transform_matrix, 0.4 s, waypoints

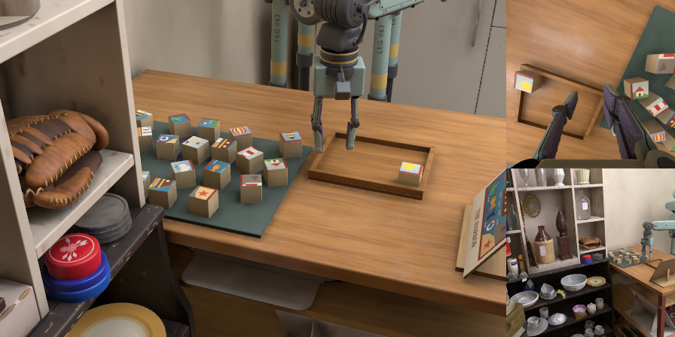R 733 167 100, 0 1 -100, 32 -95 -1, 43. Base. Camera 1742 383 657, -80 -30 -52, -34 94 -1
matrix: 0.947 0.322 0.003 0.733 0.322 -0.947 0.007 0.167 0.005 -0.006 -1.000 0.100; gripper: 0.043
base: 0.000 0.000 0.000

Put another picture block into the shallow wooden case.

matrix: 0.867 0.499 0.006 0.759 0.499 -0.867 -0.001 0.064 0.005 0.004 -1.000 0.079
